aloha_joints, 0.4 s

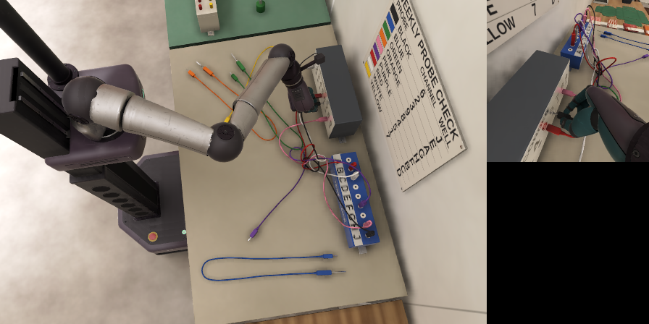R joints 24 99 78 77 50 -85 -18, 687 67 59, 47 22 -86, 1 -97 -24, 0, tips 16 37 124, 16 59 126, 6 45 63, -10 43 56, -22 42 50. Torso joints 840. Base. Camera 422 -490 1168, 0 33 -94, 99 -14 -5
[0.425, 1.725, 1.360, 1.345, 0.880, -1.484, -0.314, 0.00, 0.016, 0.037, 0.124, 0.016, 0.059, 0.126, 0.006, 0.045, 0.063, -0.010, 0.043, 0.056, -0.022, 0.042, 0.050, 0.840, 0.000, 0.000, 0.000]

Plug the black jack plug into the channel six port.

[0.417, 1.729, 1.357, 1.335, 0.868, -1.472, -0.305, 0.00, 0.019, 0.055, 0.117, 0.019, 0.038, 0.117, 0.006, 0.045, 0.063, -0.010, 0.043, 0.056, -0.021, 0.041, 0.051, 0.840, 0.000, 0.000, 0.001]
